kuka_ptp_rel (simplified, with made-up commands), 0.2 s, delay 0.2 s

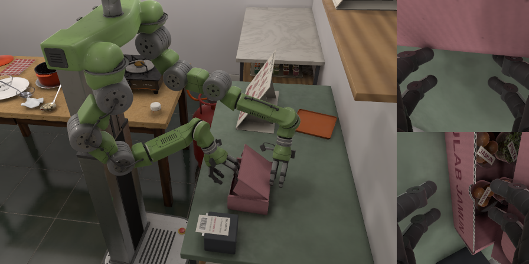R joints -35 -43 62 83 12 -95 65, 431 -35 76, 47 -1 -88, 88 -1 47, 59, tips 18 -36 147, 18 38 147, -18 39 147, -18 -36 147. L joints -10 37 36 6 55 -94 -64, 626 -12 69, -5 -44 -90, 10 89 -44, 64, tips 19 40 147, 18 -40 146, -18 -40 147, -18 40 146. Torso joints 772. Base. Camera 589 -1062 1098, -21 77 -61, 97 23 -4

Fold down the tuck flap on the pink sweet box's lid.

R: PTP_REL {A1 -0.03, A2 0.05, A3 0.00, A4 -0.05, A5 -0.01, A6 -0.03, A7 0.03}
R: GRIP(56.9)
R: SET_index({index_x 0.0, index_y -1.7, index_z -0.3})
L: PTP_REL {A1 0.03, A2 0.05, A3 -0.07, A4 0.00, A5 0.01, A6 0.00, A7 -0.04}
L: GRIP(61.9)
